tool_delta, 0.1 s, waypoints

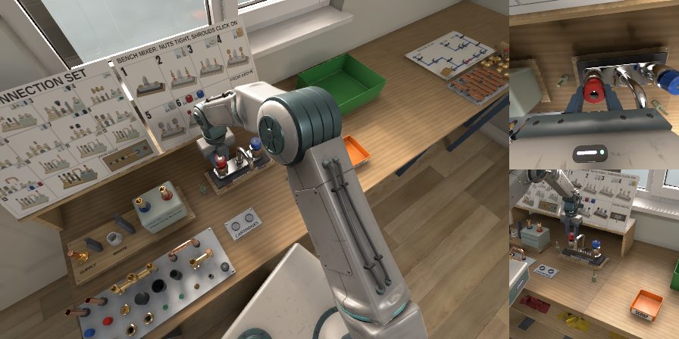R -121 671 460, 0 100 0, 84 0 54, 37. Base. Head 41 58. Camera 797, 0 85 53, 100 0 0

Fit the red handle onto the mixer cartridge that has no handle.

R500500507500500500490 B500500500 E495499
